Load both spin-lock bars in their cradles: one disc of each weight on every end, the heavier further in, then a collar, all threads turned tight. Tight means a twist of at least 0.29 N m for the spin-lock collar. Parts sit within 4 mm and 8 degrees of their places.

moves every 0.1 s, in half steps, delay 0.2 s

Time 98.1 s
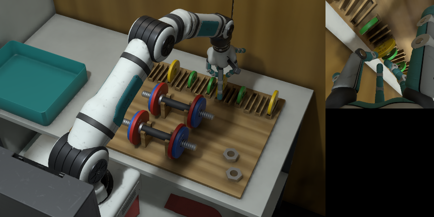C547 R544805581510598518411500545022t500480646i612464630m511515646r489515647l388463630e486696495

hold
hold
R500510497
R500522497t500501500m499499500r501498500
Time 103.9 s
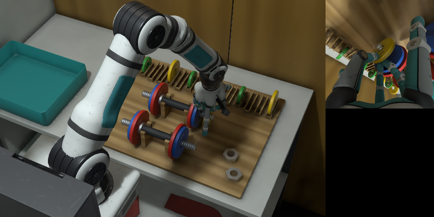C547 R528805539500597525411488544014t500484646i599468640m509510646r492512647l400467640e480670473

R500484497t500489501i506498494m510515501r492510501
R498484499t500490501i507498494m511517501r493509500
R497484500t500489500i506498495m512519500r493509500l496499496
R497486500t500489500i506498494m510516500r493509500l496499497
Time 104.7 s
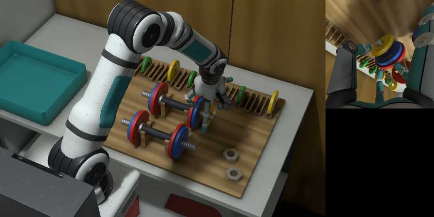C547 R527799540499597524411488545076t500455647i613464629m529541645r475534647l392465633e478667471

R491496508487498513500
R488500508486496514500
R489500507487496513500m499499500
R489502507487498513500
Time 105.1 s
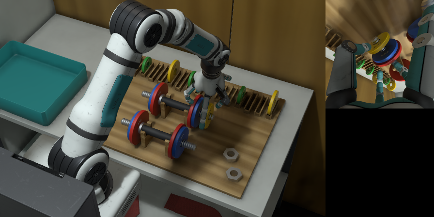C547 R525798541491598516412485545077t500454647i613463629m528538647r473537646l388464630e479670474

R489506507488498511500
R492514504492498509500
R494530501
R496544499499500502500
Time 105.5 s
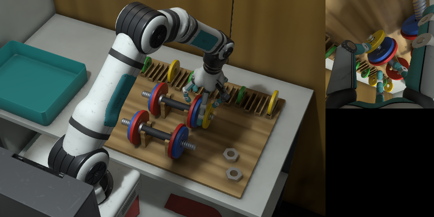C547 R523799543481598506413481545076t500454647i612463630m527538647r473537646l388464629e482674478

R489538504
R480520509
R471506513
R467500512
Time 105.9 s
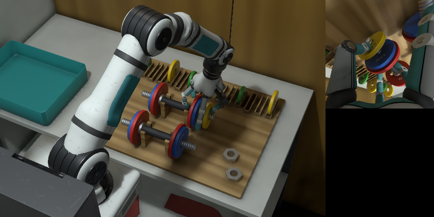C547 R521807543479598504413479545077t500453647i612463630m527538647r473537646l388464629e484679482

R475498508
R485498506
R493498502
R494500501t500504499
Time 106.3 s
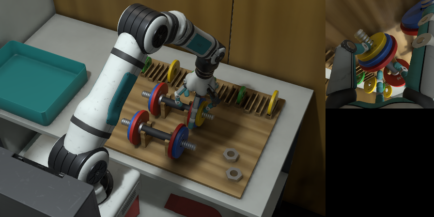C547 R515808546479598504413480545078t500452647i612463630m527538647r473537646l388464629e481679484

Rt500505499
Rt500506499
Rt500507499
Rt500508499
R497498500
R503494497t500509499
R508490494t500509499
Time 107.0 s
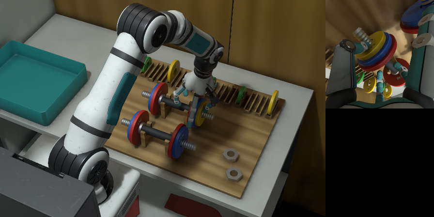C547 R515808547480598504413480545079t500450647i612463630m527538647r473537646l388464629e481678484

R509480492503500500500t500509499
R508468494504500498500
R504452495507502498500
R507446498508502496500m499498500r501499500
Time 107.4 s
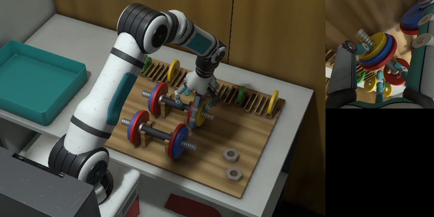C547 R516807546479598504413480545076t500455647i612463630m527538647r473537646l388464629e481677483

R532464502506502492500t500499500m497495500r503496500
R561490508505502491500m495493500r505493500
R584502514505500491500t500497501m494491500r506491500
R600502517503500490500m493491500r506491500
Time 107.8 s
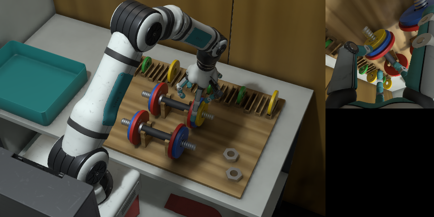C547 R519797546483598510413481545070t500460646i612463630m526536647r474536646l388464629e479672478

R603500516504500488500t500499500m493491500r507491500
R603500516504502488500m493491500r507490500
R603500516503502487500m493490500r507490500
R603500516504502485500t500506499m498497498r501498499
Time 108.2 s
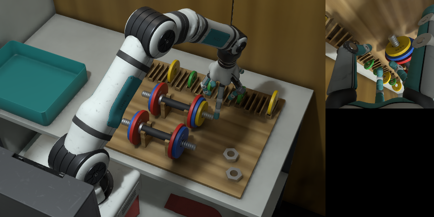C547 R540798550490599513411486544055t500457647i612463630m519526647r481526647l388464629e487680480

R603500516507502485500t500517495i498501502m494492494r505493494l504501504
R601502518507500485500t500502500i500500499m498497500r502498500l499500500
R600508517505500484500t500499502i501500499m499499502r501499502
R595514516505502484500t500499503
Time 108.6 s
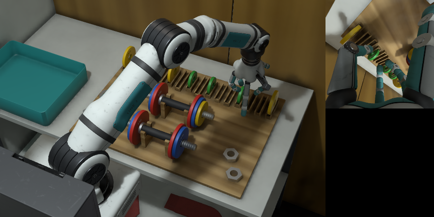C547 R563798554500599516411493545037t500464645i612464630m512517645r487518645l388464630e496690482

R578522515t500507501r500499501
R556526510t500510500
R530522504t500511500
R510514500t500506500
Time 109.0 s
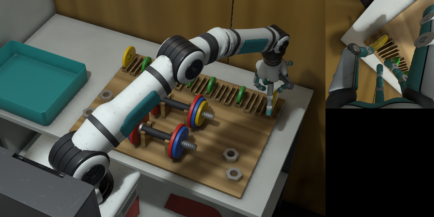C547 R584801557509598518411499545034t500467647i613463629m512516647r488517647l388464631e504706484

R501506498t500506500
Rt500506498i499500501m497496498r503496498l499499499
R498500499t500515492i495501504m492489493r508489493l502500501
Rt500501500i499500500m500499500r501500500l499499498
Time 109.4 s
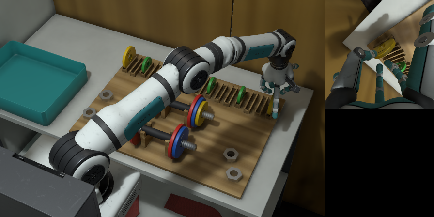C547 R588805558509598519411499545026t500477647i613463629m512516647r488516647l389464631e507714485

Ri501500499m503504502r497504502
Rt500494504r496506503
R498498499
R498508499l499500500
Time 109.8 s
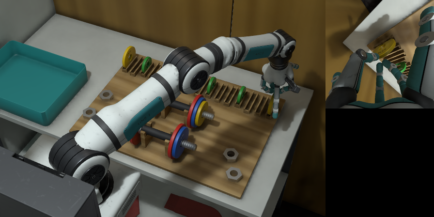C547 R588806558509598519411500546017t500482645i611464630m509513645r491513645l389464630e507714485

R498520499500500497500t500502500m499499500r501499500
R496528499t500505500m497497500r503496500
R496526499t500505500m497496500
R498514499t500505500m497496500r503496500
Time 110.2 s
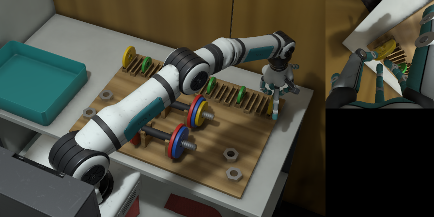C547 R588808558510598519411500546022t500481647i613464629m511516646r489515646l386463628e507715485

R498502499t500505500m497496500r503496500
Rt500505500m497496500r502498500
Rt500505497m498496497r503496497
Rt500516489i495501504m492488491r509487490l503501503
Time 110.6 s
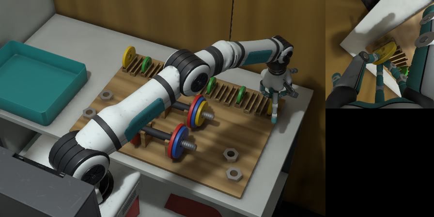C547 R588812558510598519411501545012t500487647i613464629m508512647r492512647l387463629e507716486

Rt500525481i494502505m487481484r514480484l506502505
R498494499t500527479i494502505m486479482r514479482l507502506
R497482497i494502505l506502505
R498468496t500526480i494502505r513479483l506502505
